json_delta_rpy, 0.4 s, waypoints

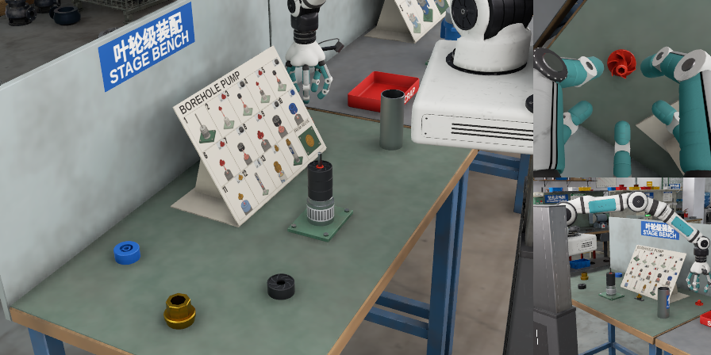R 549 -497 94, 1 0 -100, 32 95 0, 65, tips 0 -41 147, 39 -13 147, 24 33 147, -24 33 147, -38 -13 147. Base. Camera 9 1422 951, 29 -82 -49, -95 -30 -5

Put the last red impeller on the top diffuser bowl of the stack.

{"arm": {"position": {"x": 0.4, "y": -0.2, "z": -33.8}, "grip": 0.31, "thumb": {"thumb_x": 0.0, "thumb_y": 8.3, "thumb_z": 0.0}, "index": {"index_x": -7.9, "index_y": 3.1, "index_z": 0.0}, "middle": {"middle_x": -5.5, "middle_y": -7.5, "middle_z": 0.0}, "ring": {"ring_x": 4.8, "ring_y": -7.8, "ring_z": 0.0}, "little": {"little_x": 7.9, "little_y": 2.5, "little_z": 0.0}}}
